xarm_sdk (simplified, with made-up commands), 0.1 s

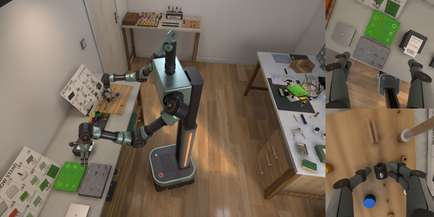R 519 -461 41, 11 9 -99, 85 -52 4, 38, tips 0 -28 146, 12 27 146, -12 27 146. L 655 237 288, 29 0 -96, 0 -100 0, 126, tips 0 75 145, 12 -74 147, -12 -74 147. Base. Camera 324 923 1384, -16 -64 -75, -97 24 0
right.set_servo_cartesian([519.2, -460.8, 41.0, 177.6, -7.8, 58.8])
right.set_gripper_position(259)
right.move_thumb(0.0, -28.5, 145.5)
right.move_index(11.5, 27.1, 146.2)
right.move_middle(-11.5, 27.1, 146.2)
left.set_servo_cartesian([654.6, 236.8, 288.0, -180.0, -17.1, 0.0])
left.set_gripper_position(850)
left.move_thumb(0.0, 75.1, 145.4)
left.move_index(11.5, -74.1, 146.5)
left.move_middle(-11.5, -74.1, 146.5)
base.move(0.0, 0.0, 0.0)

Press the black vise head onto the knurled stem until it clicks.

right.set_servo_cartesian([519.8, -460.8, 28.8, 177.5, -7.8, 58.9])
right.set_gripper_position(260)
right.move_index(11.5, 26.5, 146.4)
right.move_middle(-11.5, 26.4, 146.4)
base.move(0.1, 0.1, 0.0)
